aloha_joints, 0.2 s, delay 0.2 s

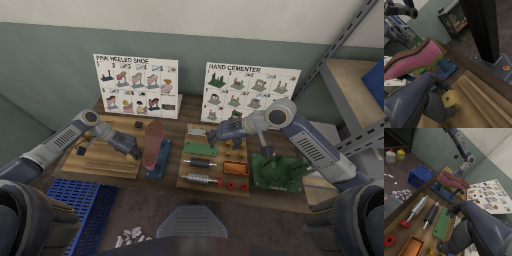R joints 67 52 -88 115 78 -76 -38, 362 -119 171, 0 0 -100, 17 98 0, 65, tips 15 7 124, 24 86 125, 6 87 125, -10 40 66, -21 39 59. L joints 70 60 -102 75 101 -79 -104, 383 281 33, -1 0 -100, 28 96 -1, 34, tips 15 -22 124, 24 -71 125, 5 -71 125, -10 -41 57, -21 -41 52. Torso joints 649. Base. Head 0 57. Camera 103 0 697, 54 0 -84, 0 -100 0
[1.225, 1.045, -1.773, 1.301, 1.757, -1.379, -1.817, 0.35, 0.015, -0.022, 0.124, 0.024, -0.071, 0.125, 0.005, -0.071, 0.125, -0.010, -0.041, 0.057, -0.021, -0.041, 0.052, 1.171, 0.911, -1.542, 1.998, 1.357, -1.333, -0.656, 0.68, 0.015, 0.007, 0.124, 0.024, 0.086, 0.125, 0.006, 0.087, 0.125, -0.010, 0.040, 0.066, -0.021, 0.039, 0.059, 0.649, 0.000, 0.000, 0.000, 0.001, 0.994]

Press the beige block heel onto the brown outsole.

[1.242, 1.075, -1.749, 1.357, 1.766, -1.409, -1.775, 0.20, 0.018, -0.059, 0.110, 0.022, -0.051, 0.119, 0.005, -0.053, 0.118, -0.010, -0.042, 0.057, -0.021, -0.041, 0.051, 1.172, 0.911, -1.542, 1.999, 1.357, -1.333, -0.656, 0.68, 0.015, 0.006, 0.124, 0.024, 0.086, 0.125, 0.006, 0.087, 0.125, -0.010, 0.040, 0.066, -0.021, 0.039, 0.059, 0.649, 0.000, 0.000, 0.000, 0.001, 0.993]
